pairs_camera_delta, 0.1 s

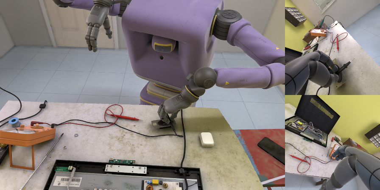R -146 -192 740, 0 75 66, -47 58 -67, 83, tips 17 -11 104, 26 92 107, 7 92 107. L 100 84 770, -1 76 66, 97 -16 20, 5, tips 17 -30 106, 26 -50 107, 7 -50 107. Camera 610, 0 -76 -65

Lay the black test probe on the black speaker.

R: position x=+0 y=+0 z=+0 rotation rx=-0.1 ry=+0.0 rz=+0.0 | L: position x=+1 y=+3 z=+4 rotation rx=+0.1 ry=+0.4 rz=+0.1 grip=-5 thumb thumb_x=+1 thumb_y=-3 thumb_z=-1 index index_x=+0 index_y=+3 index_z=-1 middle middle_x=+0 middle_y=+2 middle_z=-1
